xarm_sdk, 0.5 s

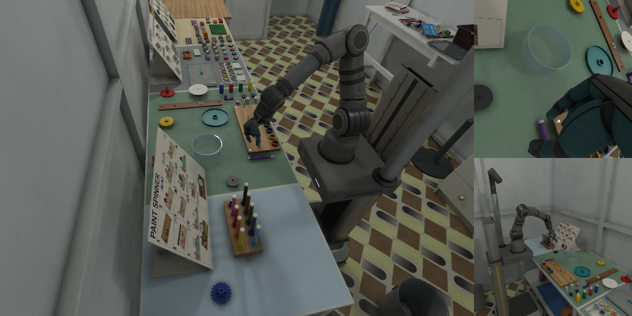R 400 -43 199, -14 28 -95, 46 -83 -31, 17, tips 13 19 105, 13 60 105, 5 37 62. Base. Camera 631 604 858, -17 -65 -74, -98 20 5
arm.set_servo_cartesian([400.0, -42.9, 198.8, -161.9, -0.4, 28.5])
arm.set_gripper_position(176)
arm.move_thumb(12.7, 18.9, 104.6)
arm.move_index(13.1, 60.0, 105.0)
arm.move_middle(5.1, 36.5, 61.9)
base.move(0.0, 0.0, 0.0)

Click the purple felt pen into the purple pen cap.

arm.set_servo_cartesian([382.0, -89.8, 152.8, -169.7, 17.5, 12.5])
arm.move_thumb(12.6, 19.0, 104.5)
arm.move_index(13.0, 59.8, 104.9)
arm.move_middle(4.8, 36.6, 62.5)
base.move(0.1, 0.0, 0.0)
